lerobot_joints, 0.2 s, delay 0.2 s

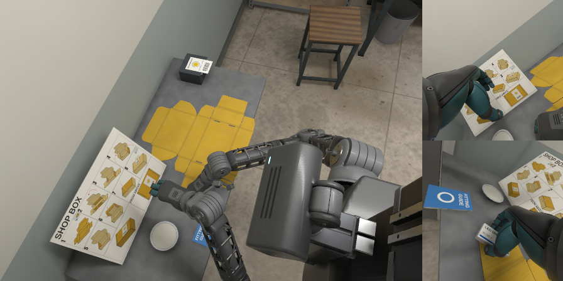R joints 12 33 -31 110 43 -64 -14, 472 -126 818, 1 0 -100, 65 76 1, 42, tips 16 22 124, 21 77 125, 4 81 125, -12 84 122. L joints 23 -9 -41 112 -23 -86 28, 530 -59 1038, 34 -4 -94, -93 12 -35, 60, tips 15 -10 125, 21 -84 125, 4 -84 125, -12 -85 122. Torso joints 369. Base. Camera 238 131 1973, 22 -40 -89, -94 -34 -8
{"right_j1.pos": 11.6, "right_j2.pos": 32.9, "right_j3.pos": -30.9, "right_j4.pos": 109.7, "right_j5.pos": 42.7, "right_j6.pos": -63.9, "right_j7.pos": -13.8, "right_grip.pos": 44, "right_thumb_x.pos": 16.0, "right_thumb_y.pos": 21.8, "right_thumb_z.pos": 123.8, "right_index_x.pos": 21.0, "right_index_y.pos": 76.9, "right_index_z.pos": 125.2, "right_middle_x.pos": 4.2, "right_middle_y.pos": 80.7, "right_middle_z.pos": 125.1, "right_ring_x.pos": -12.3, "right_ring_y.pos": 83.9, "right_ring_z.pos": 121.6, "left_j1.pos": 22.9, "left_j2.pos": -9.1, "left_j3.pos": -40.8, "left_j4.pos": 111.9, "left_j5.pos": -22.8, "left_j6.pos": -86.3, "left_j7.pos": 28.3, "left_grip.pos": 62, "left_thumb_x.pos": 14.6, "left_thumb_y.pos": -9.6, "left_thumb_z.pos": 124.5, "left_index_x.pos": 20.6, "left_index_y.pos": -84.1, "left_index_z.pos": 125.1, "left_middle_x.pos": 4.2, "left_middle_y.pos": -84.3, "left_middle_z.pos": 125.1, "left_ring_x.pos": -12.3, "left_ring_y.pos": -85.0, "left_ring_z.pos": 121.6, "t1.pos": 369.3, "forward.pos": 0.0, "left.pos": 0.0, "turn_left.pos": 0.0}

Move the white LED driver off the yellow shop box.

{"right_j1.pos": 11.6, "right_j2.pos": 32.9, "right_j3.pos": -30.9, "right_j4.pos": 109.7, "right_j5.pos": 42.7, "right_j6.pos": -63.8, "right_j7.pos": -13.7, "right_grip.pos": 55, "right_thumb_x.pos": 14.4, "right_thumb_y.pos": 14.3, "right_thumb_z.pos": 124.0, "right_index_x.pos": 21.1, "right_index_y.pos": 80.5, "right_index_z.pos": 125.1, "right_middle_x.pos": 4.2, "right_middle_y.pos": 81.1, "right_middle_z.pos": 124.8, "right_ring_x.pos": -12.3, "right_ring_y.pos": 78.8, "right_ring_z.pos": 121.6, "left_j1.pos": 22.9, "left_j2.pos": -9.1, "left_j3.pos": -40.8, "left_j4.pos": 112.0, "left_j5.pos": -22.8, "left_j6.pos": -86.3, "left_j7.pos": 28.3, "left_grip.pos": 62, "left_thumb_x.pos": 14.6, "left_thumb_y.pos": -9.7, "left_thumb_z.pos": 124.4, "left_index_x.pos": 20.7, "left_index_y.pos": -84.2, "left_index_z.pos": 125.1, "left_middle_x.pos": 4.2, "left_middle_y.pos": -84.5, "left_middle_z.pos": 125.1, "left_ring_x.pos": -12.3, "left_ring_y.pos": -84.9, "left_ring_z.pos": 121.5, "t1.pos": 369.3, "forward.pos": 0.0, "left.pos": 0.0, "turn_left.pos": 0.0}
